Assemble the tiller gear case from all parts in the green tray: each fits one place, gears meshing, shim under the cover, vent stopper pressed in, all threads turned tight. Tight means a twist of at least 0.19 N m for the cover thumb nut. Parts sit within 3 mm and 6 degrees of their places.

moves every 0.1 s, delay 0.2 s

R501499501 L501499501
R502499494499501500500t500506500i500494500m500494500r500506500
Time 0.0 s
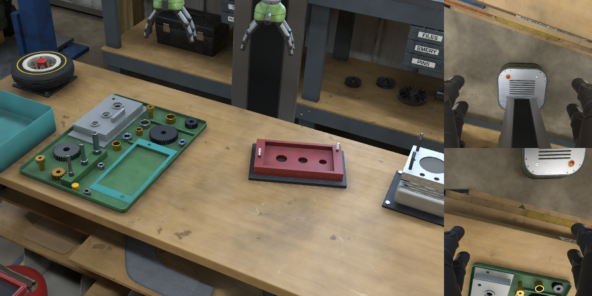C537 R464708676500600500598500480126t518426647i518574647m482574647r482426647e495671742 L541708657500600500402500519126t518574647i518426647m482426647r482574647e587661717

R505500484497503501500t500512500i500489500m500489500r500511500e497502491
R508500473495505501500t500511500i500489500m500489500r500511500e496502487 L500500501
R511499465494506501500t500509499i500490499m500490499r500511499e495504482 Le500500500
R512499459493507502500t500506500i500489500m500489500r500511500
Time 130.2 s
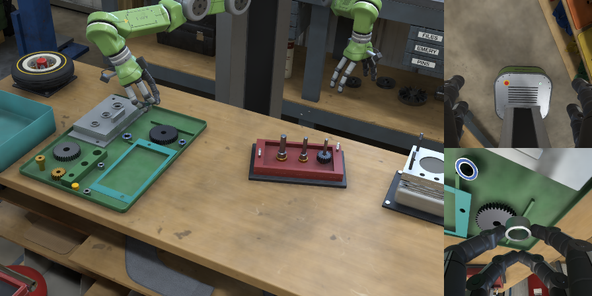C537 R455724602546589498504500600026t518480646i518522647m482505646r482494646e482671657 L615742666500600500416500446126t518574647i518426647m482426647r482574647e606696740

R544493472500493510500
R545497473499493507500
R547499476499493504500
R548498478499494502500e521499488
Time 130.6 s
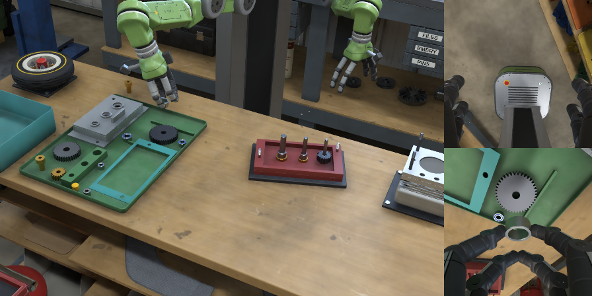C537 R468716592532595501496500600026t518480646i518522647m482505646r482494646e493669653 L615742666500600500416500446126t518574647i518426647m482426647r482574647e606696740

R549498479500494500500
R549498481500495499500
R550499483500495497500
R549499485500495496500
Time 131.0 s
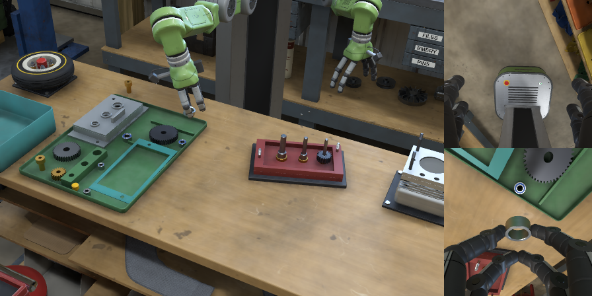C537 R490716580526596504486499599026t518480646i518522647m482505646r482494646e502669648 L615742666500600500416500446126t518574647i518426647m482426647r482574647e606695741

R550498486500496494500
R550498487500496494500
R551498488501496493500
R551499490502496492500
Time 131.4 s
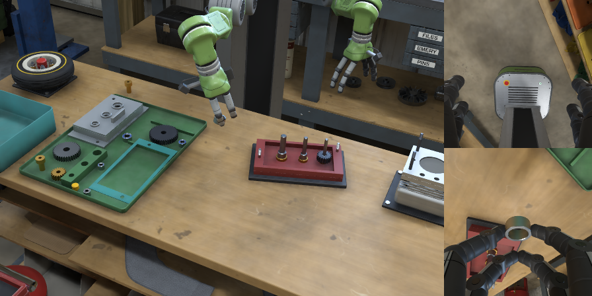C537 R511716572531595507479499598026t518480646i518522647m482505646r482494646e509670642 L615742666500600500416500446126t518574647i518426647m482426647r482574647e606695741

R551499490502496492500
R550499491501496492500
R543498493501497492500
R534499495501498494500
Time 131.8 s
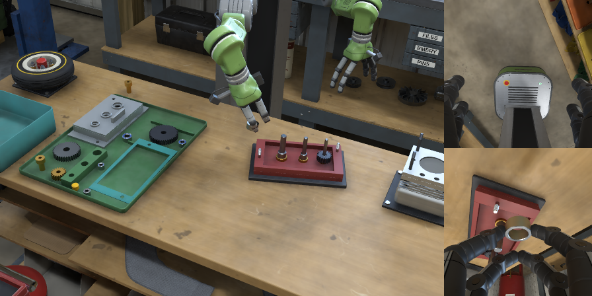C537 R532716566539591512472499596026t518480646i518522647m482505646r482494646e515671635 L615742666500600500416500446126t518574647i518426647m482426647r482574647e606695741

R524498497501498495500
R515498498
R508498500
hold
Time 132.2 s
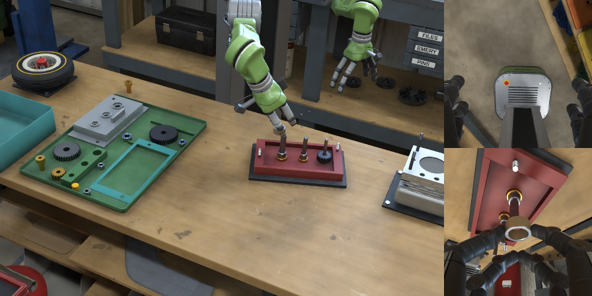C537 R547716563546587516468499595026t518480646i518522647m482505646r482494646e520671630 L615742666500600500416500446126t518574647i518426647m482426647r482574647e606695741

R500499502
hold
hold
hold
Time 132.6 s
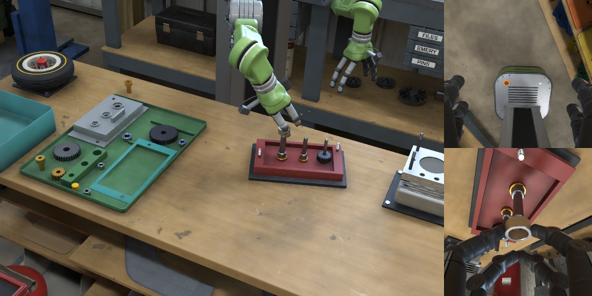C537 R549716562547587516468500595026t518480646i518522647m482505646r482494646e521671629 L615742666500600500416500446126t518574647i518426647m482426647r482574647e606695741

R500504502
R499510502501500499500
R499515502
R500518501500500500500
R501520501
